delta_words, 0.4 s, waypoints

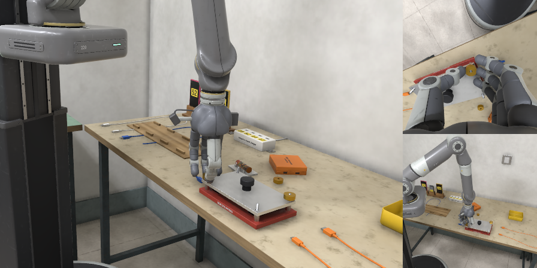R 38 393 959, 0 100 0, -17 0 99, 23, tips 0 -21 174, 30 19 177, 0 25 178, -30 20 176. Base. Camera 458, 2 30 96, 100 -5 0

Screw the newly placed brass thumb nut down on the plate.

R left 1 cw 50 close 15t500504498i500500500m500491498r500499500 B500500500
